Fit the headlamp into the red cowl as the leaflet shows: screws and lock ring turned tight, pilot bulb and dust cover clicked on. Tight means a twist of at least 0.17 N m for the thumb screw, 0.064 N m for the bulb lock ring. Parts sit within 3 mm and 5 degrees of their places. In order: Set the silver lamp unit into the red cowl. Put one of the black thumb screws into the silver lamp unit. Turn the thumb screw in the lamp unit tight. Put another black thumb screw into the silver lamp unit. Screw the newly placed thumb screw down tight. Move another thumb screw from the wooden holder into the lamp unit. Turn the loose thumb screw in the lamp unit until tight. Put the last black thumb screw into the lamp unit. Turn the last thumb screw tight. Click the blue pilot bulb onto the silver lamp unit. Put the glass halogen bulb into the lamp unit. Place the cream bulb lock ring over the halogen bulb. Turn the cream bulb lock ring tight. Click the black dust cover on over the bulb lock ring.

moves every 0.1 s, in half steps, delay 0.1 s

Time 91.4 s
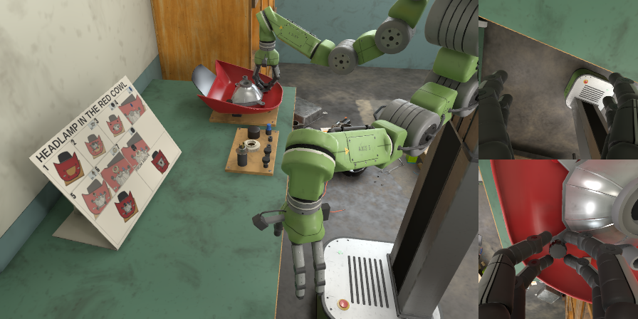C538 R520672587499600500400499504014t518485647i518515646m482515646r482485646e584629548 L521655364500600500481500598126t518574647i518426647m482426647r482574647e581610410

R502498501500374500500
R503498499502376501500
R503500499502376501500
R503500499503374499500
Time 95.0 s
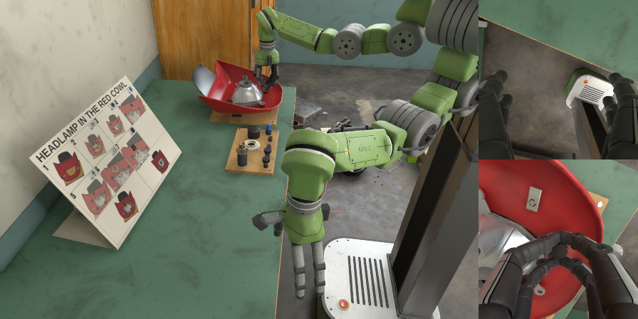C538 R520672587500600500600500508000t518497645i518506646m482505645r482497645e586616547 L521656364500600500481500598126t518574647i518426647m482426647r482574647e581610410

R503498502500618500500
R506498501500616500500
R504498500500616500500
R504498500499618502500
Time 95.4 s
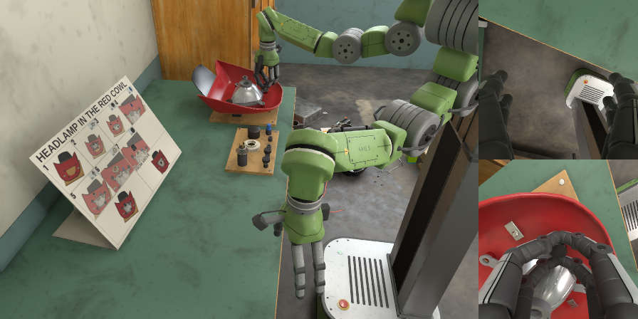C538 R520672587500600500573501432000t519497645i518506646m482505645r482497645e586619547 L521656364500600500481500598126t518574647i518426647m482426647r482574647e581610410

R504498500500618500500
R504498500498618499500
R504498500498616499500
R506500499499616502500
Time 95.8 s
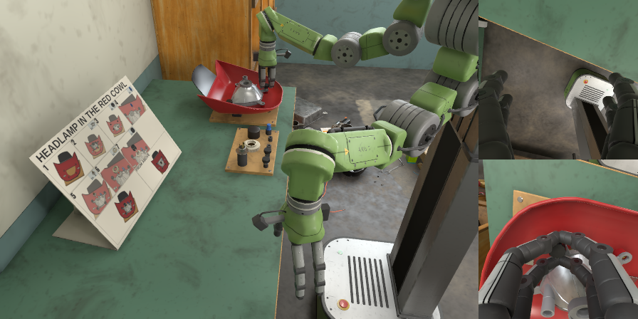C538 R520672587500600500498500400000t518498645i518506646m482505645r482497645e585623547 L521656364500600500481500598126t518574647i518426647m482426647r482574647e581610410

R506500499500618500500
R504500498500618500500
R504500498498618499500
R504498498497616501500
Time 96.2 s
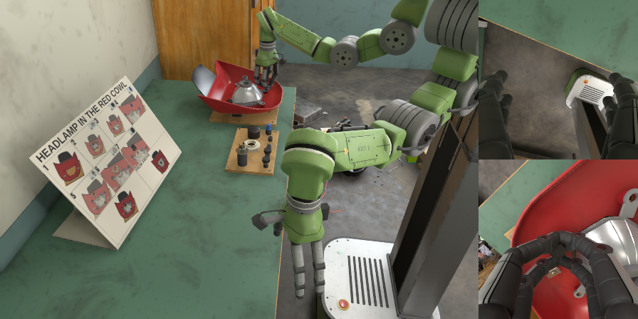C538 R520672587499600500425500434000t518498645i518506646m482505645r482497645e585626547 L521655364500600500481500598126t518574647i518426647m482426647r482574647e581610410

R502498497499616502500
R502500497500618500500
R502500497498618499500
R502498497498616499500
